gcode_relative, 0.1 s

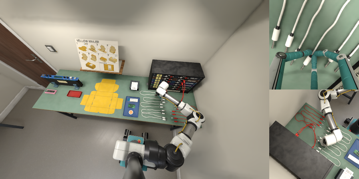R 591 -247 833, 3 -17 -99, 100 4 2, 2, tips 0 -12 200, 4 3 200, -4 3 201. Base. Camera 75 4 1862, 50 8 -86, 16 -99 0

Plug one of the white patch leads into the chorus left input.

G91 G1 X-1.4 Y6.1 Z6.3 A1.1 B-0.3 C1.0 S36.6
M100 (thumb) 0.0 6.3 -3.6
M100 (index) -7.2 -4.4 -5.6
M100 (middle) 8.3 -4.3 -5.5
